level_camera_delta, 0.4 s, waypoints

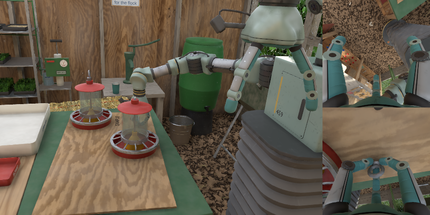R -87 584 1223, 0 100 0, 57 0 82, 16, tips 0 -16 145, 14 8 145, -14 8 145. L 182 149 444, 0 100 0, -15 0 99, 142, tips 0 82 147, 71 -41 147, -71 -41 147. Base. Camera 616, 2 37 93, 100 -5 0

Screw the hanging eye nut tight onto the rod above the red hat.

R499397469500456500485t500509496i487492493m512493493 L501500500500500500500 B500500500
